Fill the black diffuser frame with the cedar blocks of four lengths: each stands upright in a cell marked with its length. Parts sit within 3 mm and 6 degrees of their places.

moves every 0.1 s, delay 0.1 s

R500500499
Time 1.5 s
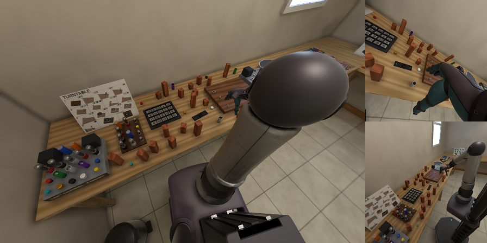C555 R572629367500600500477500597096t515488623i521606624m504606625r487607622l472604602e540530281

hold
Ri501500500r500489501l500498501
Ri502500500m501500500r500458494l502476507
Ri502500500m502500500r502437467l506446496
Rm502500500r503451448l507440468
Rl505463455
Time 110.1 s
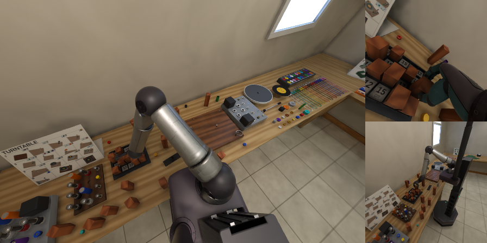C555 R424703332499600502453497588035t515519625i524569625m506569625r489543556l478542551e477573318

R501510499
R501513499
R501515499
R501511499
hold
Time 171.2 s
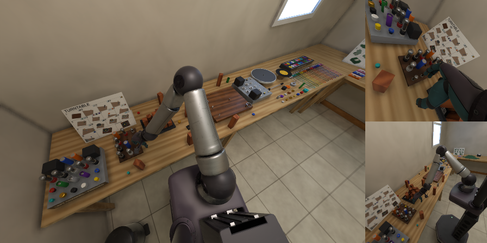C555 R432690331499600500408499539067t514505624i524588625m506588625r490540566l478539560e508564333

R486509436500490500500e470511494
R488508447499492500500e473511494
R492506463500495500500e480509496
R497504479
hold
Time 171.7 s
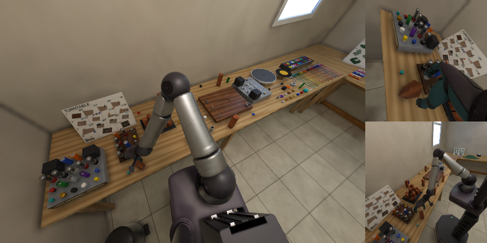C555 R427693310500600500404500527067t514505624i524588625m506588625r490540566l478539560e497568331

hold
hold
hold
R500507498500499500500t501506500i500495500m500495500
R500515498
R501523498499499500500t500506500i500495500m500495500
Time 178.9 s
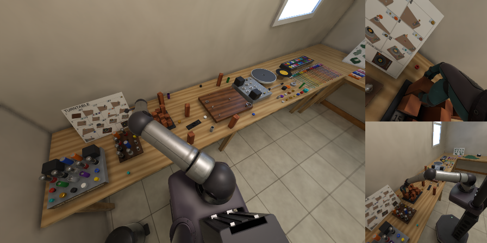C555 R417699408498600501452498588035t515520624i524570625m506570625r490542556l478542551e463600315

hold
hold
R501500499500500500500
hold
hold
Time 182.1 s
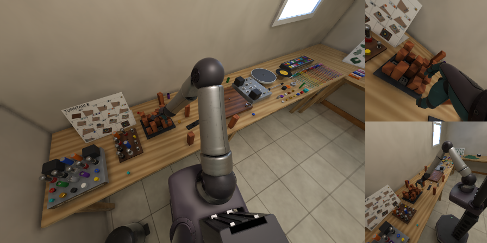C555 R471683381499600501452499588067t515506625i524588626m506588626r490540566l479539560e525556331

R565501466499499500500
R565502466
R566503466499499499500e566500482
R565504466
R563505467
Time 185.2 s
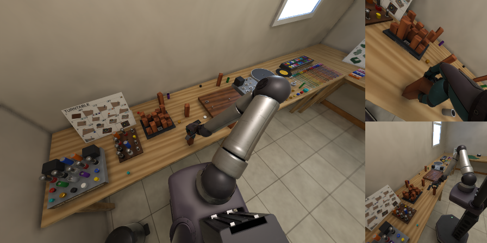C555 R517697358500600500450500587036t515518624i524569626m507568626r490540565l479539558e576569327

Ri499490497m499489496r500500497l501501497
Rm500489496r500500497
Rt501520496r500500497l500500498
hold
Ri499491498r500501497l500500498
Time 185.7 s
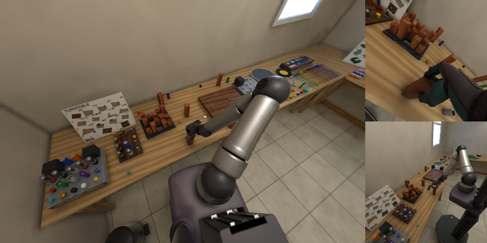C555 R517697358500600500450500587035t515518624i524568625m506568625r490540560l479540554e577569327

hold
hold
R499491499r499501499l500501499
R497481500
R488468505
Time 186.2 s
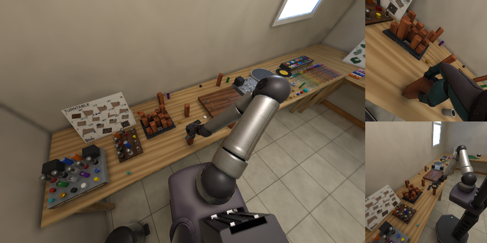C555 R517697358500600500450500587035t515518624i524568625m506568626r490541557l479540552e576569327

R477460510r500502499l500501499
R465458517500501500500e452458488
R456460521e443462491
R449464524e437467493
R445467525501501500500e432472492
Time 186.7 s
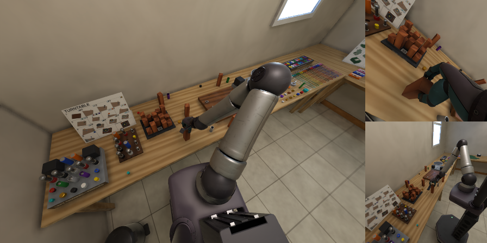C555 R508683362500600500450501587035t515518624i524568625m506568626r490543556l478542551e562554322

R443470526e430477491
R443471527501501500500e428481488
R443473527e426485486
R443475527e423490482
R445477526500501500500e421495478
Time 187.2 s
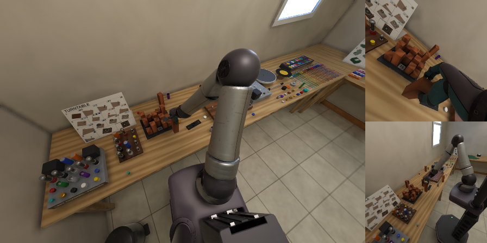C555 R486672373501600500452501587035t515518624i524568625m506568626r490543556l478542551e535545318

R447479525e418500474
R447478525e418506471
R445478525
R449480523
R457484519
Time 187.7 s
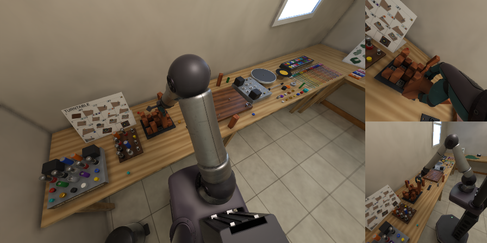C555 R465664384500600499452501588035t515518624i524568625m506568626r490543556l478542551e504545309

R471490513502500499500
R485495507
R494497503
hold
hold
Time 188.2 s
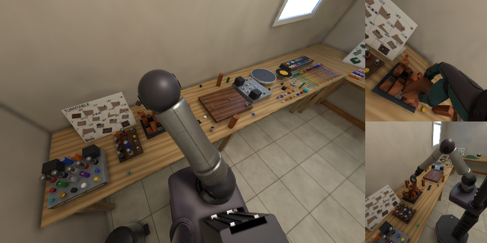C555 R453660389501600500452500588035t515518624i524568625m506568626r490543556l478542551e489550304

hold
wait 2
R502499499
R503499499
hold
hold
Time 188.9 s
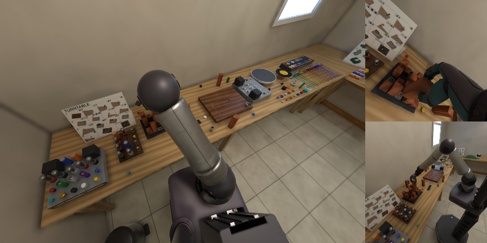C555 R453660389501600501452500588035t515518624i524568625m506568626r490543556l478542551e489550303

hold
R502506499499500501500
R502514499
R502529499
R502542499500500501500
R502553499
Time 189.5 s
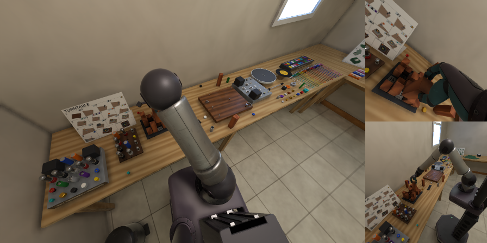C555 R453664390501600500452500588035t515518624i524568625m506568626r490543556l478542551e490551307

R501556499
R501550499
R501540499
R501524499
R501512499
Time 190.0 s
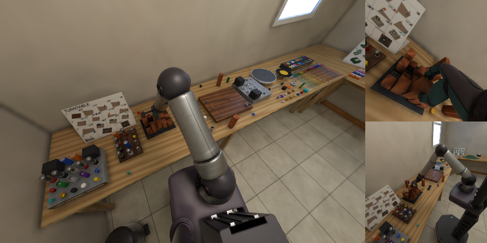C555 R453685389500600500452500588035t515518624i524568625m506568626r490543556l478542551e497561324

hold
hold
hold
hold
R502506499
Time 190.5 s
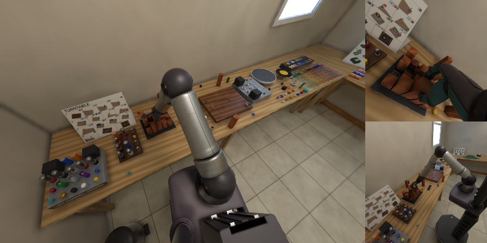C555 R453688389500600500452500588035t515518624i524568625m506568626r490543556l478542551e499563327

R502513499
R502517499
R501517499
R501511499
R501506499
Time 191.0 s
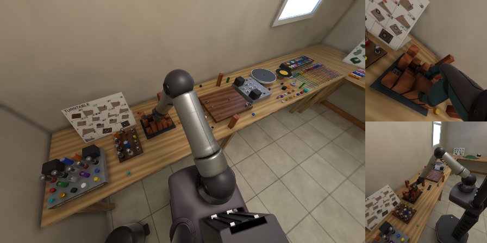C555 R453693389500600500452500588035t515518624i524568625m506568626r490543556l478542551e500566331

hold
Rt500520496
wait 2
R501500499t500510498i500495499m500494498
Rt501500500i500500501m500499500
R501499499t500498500i500502500m500502500
Rt500497500i500504500m500504500
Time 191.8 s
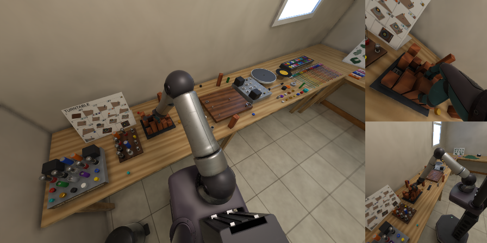C555 R453694389500600500453500588037t515517624i524569626m507568626r490543556l478542551e500567332

Rt500491500i500513500m500514500r500499502l500499501
R501499499t500486500i500518500m500519500r500497503l501498505
Rt500492500m500514500r500499505l500499504
Ri500506499r500499503l501498504
R501497499r500500502l501499504
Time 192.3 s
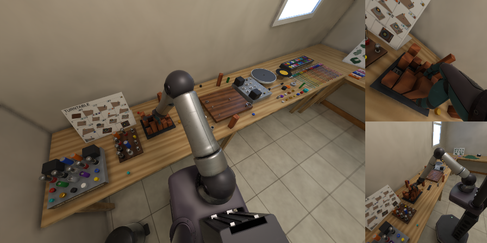C555 R453694389500600500452500588067t515505625i524586626m507587626r490541559l478540554e500567332

R501489499r500500502l501500504
R503477499500501500500r500500502
R514465500500504500500r500500502
R527457501500507500500r500500502l500500501
R546462502500511500500r500500502
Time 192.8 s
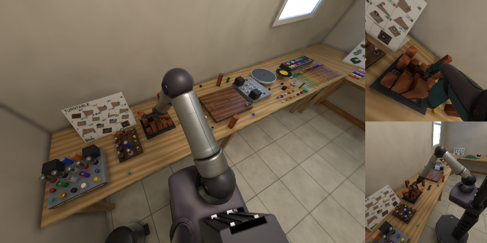C555 R455687389500600500454500589067t515505624i524587625m507588626r490541563l479539559e499563328

R561472502500514500500r500500502
R572484503500516500500e537479497
R577491503500518500500r500499501e542485502
R578497503500518500500e542489504
R578500502500519500500e539493504
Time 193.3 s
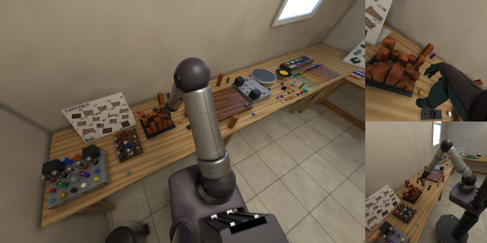C555 R480678391500600500473500596067t515505624i524587625m507588626r490540566l479539560e509553322

R577502502500520500500e536495504
R578503502499521500500e534497504
R578503502499521500500
R578503503500522500500
R578504502500522499500
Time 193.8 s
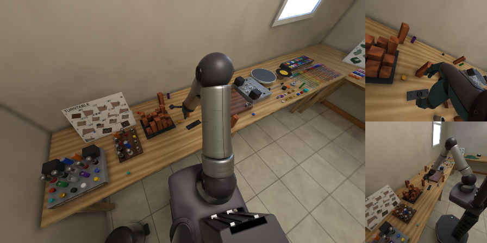C555 R510679392500600499501501600067t515505624i524587625m507588626r490540566l479539560e525550324

R577504503500522499500
R577504503500522500500
R578503503500522500500
R578503502500522500500
R578503502500522500500
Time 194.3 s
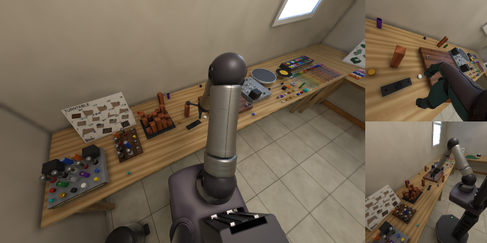C555 R537680394500600500528501596067t515505624i524587625m507588626r490540566l479539560e534551326

R577504502500522499500e513510510
R577503502500522499500e510512512
R577504502500521499500e505515515
R577503502501520500500e497519518
R577503503501519500500e490525522
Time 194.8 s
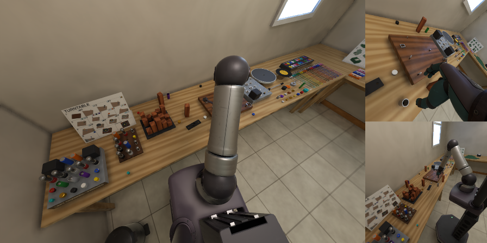C555 R568682395500600499555501583067t515505624i524587625m507588626r490540566l479539560e538555329

R576503503500518500500e483532527
R576504502500517499500e483539530
R573504503500516499500e487543531
R562506502501513499500e495541527
R548508502500510499500e502535521
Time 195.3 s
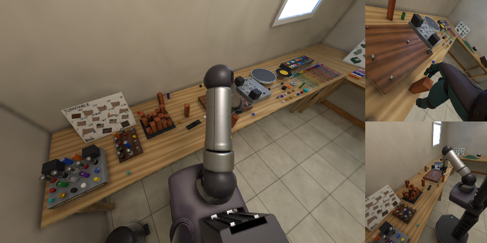C555 R601685397499600499576501565067t515505624i524587625m507588626r490540566l479539560e534567339

R529508500e504523513
R515505499e503513507
hold
R501500499501501500500
hold
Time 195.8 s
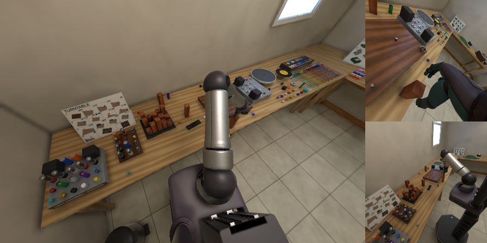C555 R611687397500600499580501560067t515505624i524587625m507588626r490540566l479539560e535576345

hold
R500506499t500505500i500494500m500495499
R499514500500500499500
R499521500t500505500i500494500m500495500
R499524500t500504500i500494500m500495500
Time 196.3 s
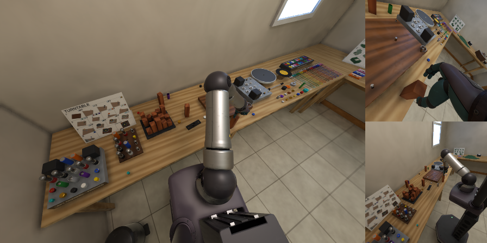C555 R611690398500600500580500560059t515509624i524582625m507584625r490540566l479539560e536577345

R500521499t500504500m500495500
R500516499t500504500i500495500m500495500
R500509498t500504500i500495500m500495500
Rt500504500i500495500m500495500
Rt500504500i500496500m500495500
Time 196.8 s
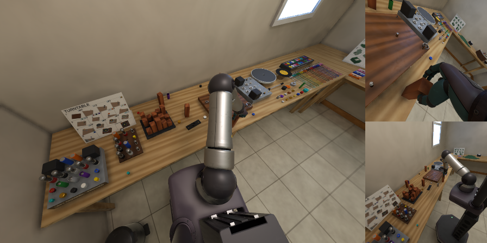C555 R611697398500600500580500559046t515514624i524575625m507577625r490540566l479539560e540580346

Rt500504500i500496500m500495500
Rt500505500i500496500m500495500
Rt500499500i500499500m500495500
Rt500501500m499500500
Rt501509499i499497500m500498499r500500499l500500499
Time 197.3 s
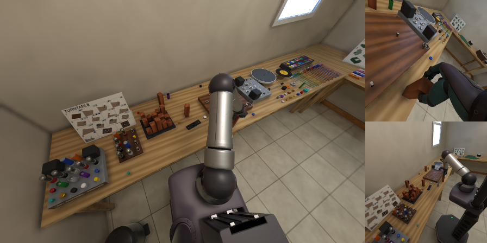C555 R611697398500600500580500560038t515517625i524570625m507570625r490540566l479539560e541580346

Rt501518497i499493499m500495498r500500497l501500497
Rt501521496i499491498m500492497
Rt501519496i499490497m499491497r500500497l501501497
Rt501519496i499489497m499490497r500500497
Rr500500497l500500498
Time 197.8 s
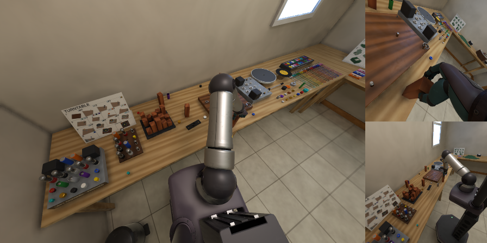C555 R611697398500600500580500560035t515520624i524570625m506570625r490540562l479540556e541580346

Rr500500497l500500498
R499499499
Rt502520495r500501497l500501498
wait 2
R499489498501499500500r499501499l500501498
R497478498501498500500
